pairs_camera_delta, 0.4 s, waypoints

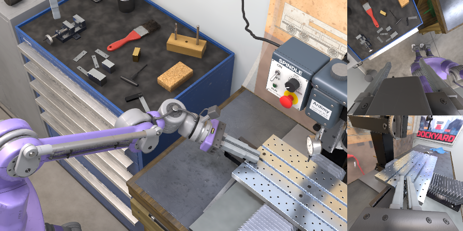R 206 103 1263, 90 43 9, -29 74 -61, 7. L -314 -291 1284, 1 64 77, 35 72 -60, 80. Camera 1182, -1 -64 -77

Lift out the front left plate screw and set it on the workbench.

R: position x=+0 y=-8 z=-10 rotation rx=+0.0 ry=+0.1 rz=-0.1 grip=-7 | L: position x=+0 y=+0 z=+0
